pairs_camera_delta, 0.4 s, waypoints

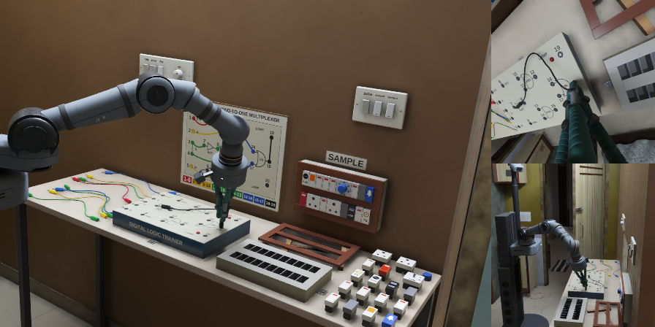R -67 152 1557, -13 81 57, 93 30 -22, 6. Base. Camera 682, 7 -96 -28

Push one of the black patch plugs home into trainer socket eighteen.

position x=-2 y=+17 z=+5 rotation rx=-0.3 ry=-0.1 rz=+0.1 grip=-6 | base forward=+0 left=+0 turn_left=+0.0
